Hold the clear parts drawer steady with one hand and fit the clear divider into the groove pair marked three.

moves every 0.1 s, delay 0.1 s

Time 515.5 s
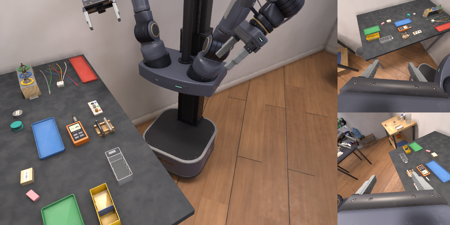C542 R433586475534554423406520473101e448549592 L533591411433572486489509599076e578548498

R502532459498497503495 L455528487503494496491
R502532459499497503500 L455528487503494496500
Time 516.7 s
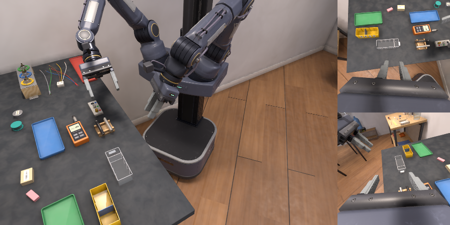C542 R436630421539553425409508459081e422559536 L475629394452586481466502594022e554558465

R505533463498498503500 L460531488502494496495
R506533463498497502500 L462532488502495496500
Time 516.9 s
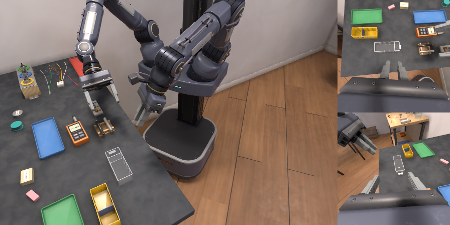C542 R437637412539553425410506458081e420565526 L465637391455587481462501592015e545563459

R505532465498497502500 L464532488502495496500
R506530469499498502500 L469531489502495496500
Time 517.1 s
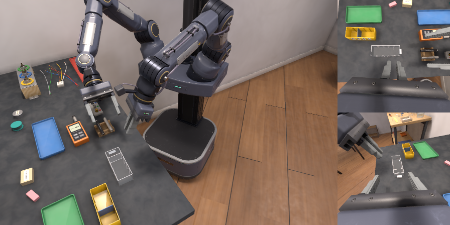C542 R438645404540553425411504455081e419572518 L457644388459589481459501591015e535569455

R507527473499498502500 L473529492502496497500
R506523479499498502500 L480525493501497498500
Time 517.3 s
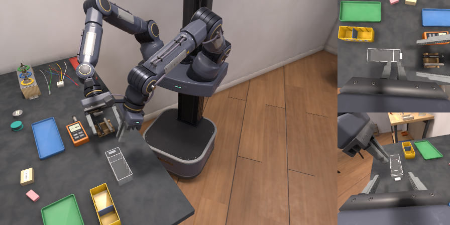C542 R440653396541553426412502453081e420582507 L448652385463591481455500589015e523579451

R505517485 L487519495500497498500
R504512490499500501500 L491514497500498499500
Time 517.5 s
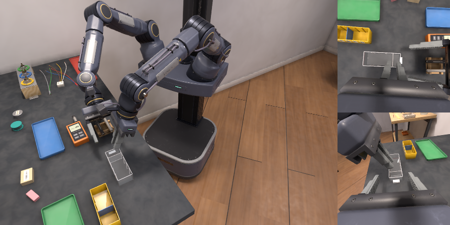C542 R440657393541553426412501452081e420585505 L446656384465592481453500589015e520581451

R503508494499500501500 L495509498500499500500
R502504497 L498505499500499500500
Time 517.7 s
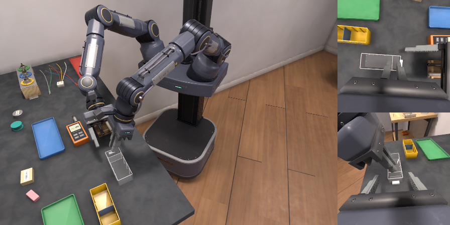C542 R441659391541553426412501452081e421588503 L444659383466592481452500588015e517584450

L499502500
R500499500
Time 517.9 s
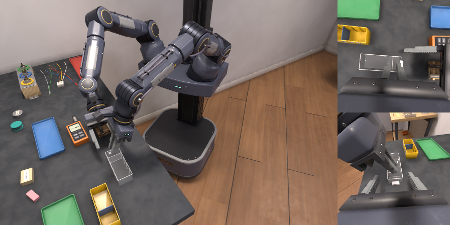C542 R441660390541553426412500452081e421589502 L444660383466592481452500588015e516586450

hold
hold
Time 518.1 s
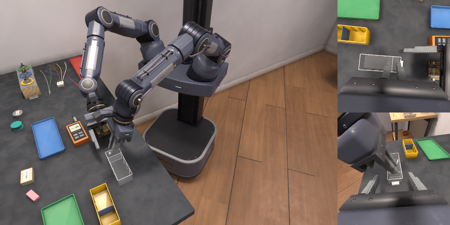C542 R441660390541553426412500452081e421589501 L444660383466592481452500588015e516586450

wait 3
R501498502 L501498502
hold
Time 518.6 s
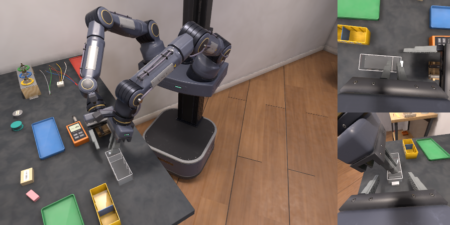C542 R441660390541553426412500452081e421589502 L444660383466592481452500588015e516586450

L501498502
hold
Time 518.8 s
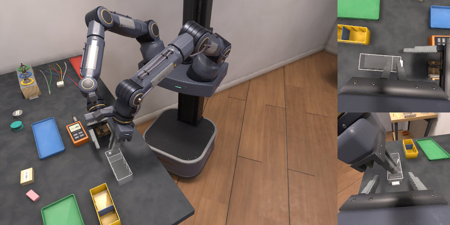C542 R441660390541553426412500452081e421589502 L444660383466592481452500588015e516586450

hold
R501505498 L500502499500500499500
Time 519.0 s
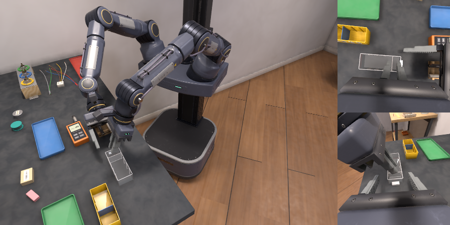C542 R441660390541553426412500452081e421589502 L444660383466592481452500588015e516585450

R503511495499499500493 L500505498499500499500
R504518492 L500512498499500499500
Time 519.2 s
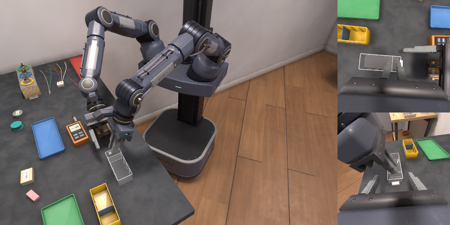C542 R442661389541553426412500452081e421591500 L444661383466592481452501588015e516587450

R504522491500500500485 L501516499
R504519493500500500500 L501519500
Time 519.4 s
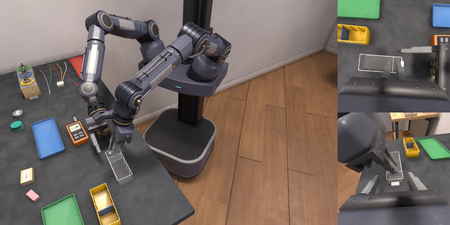C542 R442666387541553426413500451081e422596498 L443664382467592480452502588015e515588449

R503512496500500500483 L501517501
R501506499 L501513502
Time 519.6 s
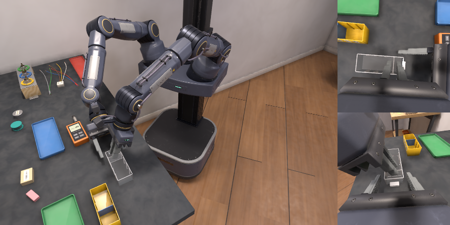C542 R443670385541553426413500451062e422599496 L444668382467592480452502588015e514590448

L501508501
R500500501 L500503501
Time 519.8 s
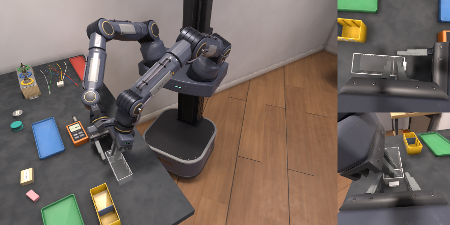C542 R443671385541553426413500451062e422599496 L444671382467592480452502588015e514591448

L500500501
hold
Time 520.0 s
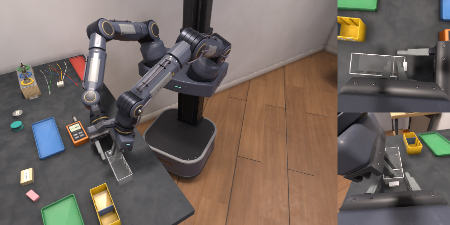C542 R443671385541553426413500452062e422599496 L444671382467592480452502588015e514591448

R501499501499500500482
hold
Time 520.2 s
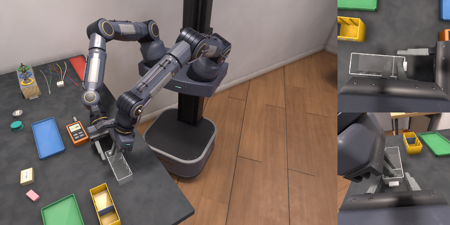C542 R443671385541553426413500451062e422599496 L444671382467592480452502588015e514591448

hold
hold
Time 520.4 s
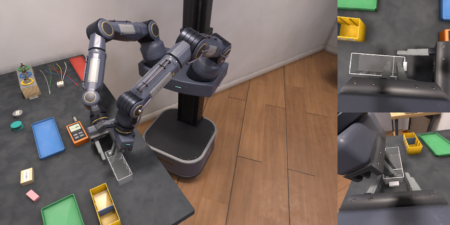C542 R443671385541552425413500451062e421599496 L444671382467592480452502588015e514591448

hold
hold
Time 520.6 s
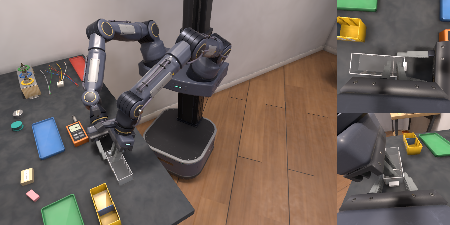C542 R443671385541552425413500451052e421599496 L444671382467592480452502588015e514591448

L501499501500500500485
hold
R500499501500500500504
hold
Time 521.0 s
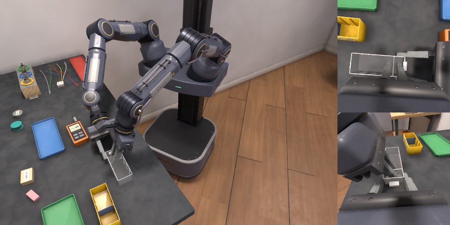C542 R443671385541552425413500451051e421599496 L444671382467592480452502588015e514591448

hold
hold
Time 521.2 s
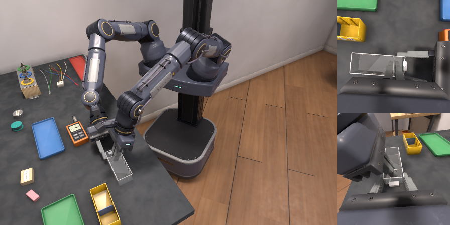C542 R443671385541552425413500451051e421599496 L444671382467592480452502588001e514591448

R501499501 L500499501
L500496501
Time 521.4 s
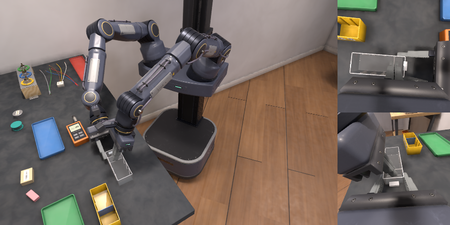C542 R443671385541552425412500452051e421599496 L444671382467592480452502588000e514591448

L500493501
L500492501
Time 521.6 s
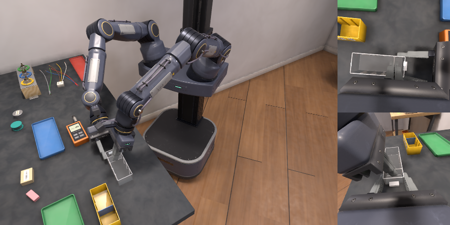C542 R443671385541552425412500452051e421599496 L444670382467592480452502588000e514591448

L500495501
L500497501
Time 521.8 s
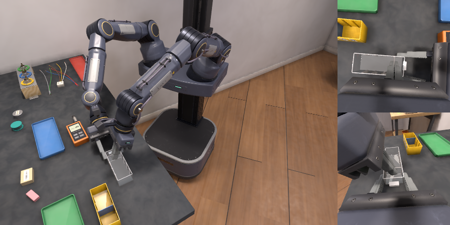C542 R443671385541552425412500452051e421599496 L444669382467592480452502588000e514590448

hold
hold
L501494501
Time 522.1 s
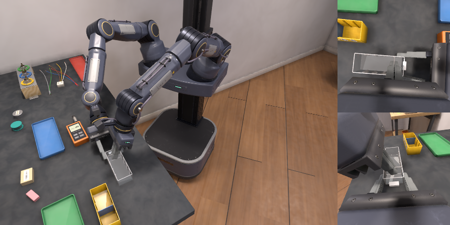C542 R443671385541552425412500452051e421599496 L444669382467592480452502588000e514590448

R501500501 L501488502
L500482502
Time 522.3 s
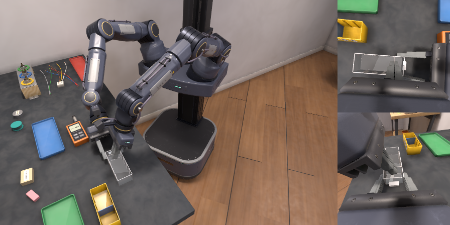C542 R443671385541552425412500452051e421599496 L444668382467592480452502588000e515590448

L500480501501500501500
L502481498
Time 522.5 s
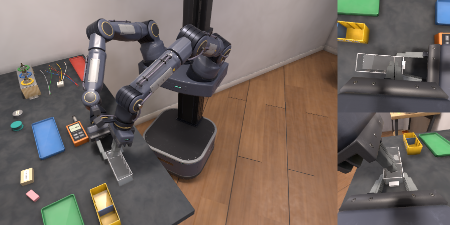C542 R443671385541552425412500452051e421599496 L444663382467592480452502588000e515587449

L505486493501500501500
L509491486
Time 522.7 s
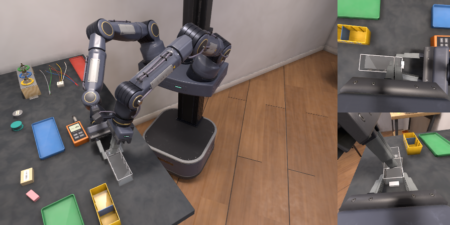C542 R443671385541552425413500452051e421599496 L444660382466592481452501588000e515587449

L512496481
L513500480
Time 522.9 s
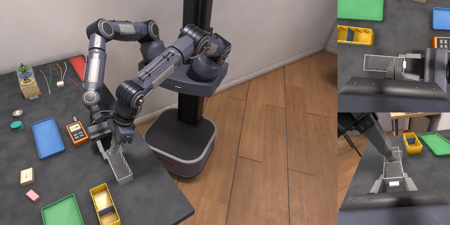C542 R443671385541552425413500451051e421600496 L445658379466592482452500588000e516589448

L511503483
L507505489
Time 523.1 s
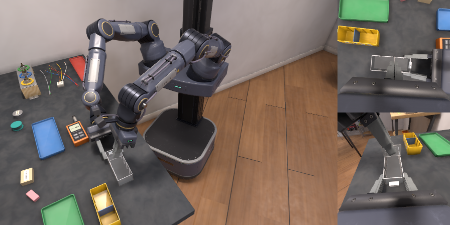C542 R443671385541552425413500451051e421599496 L449659373466592482452500588000e517594445

L504506495
L502504499
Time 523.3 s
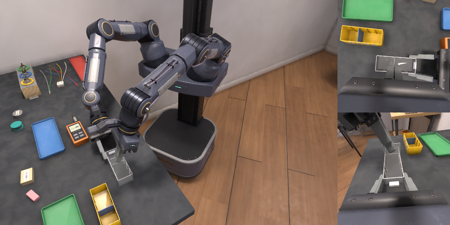C542 R443671385541552425413500451051e421599496 L450660371466592482452500588000e517595444

L501502501
hold
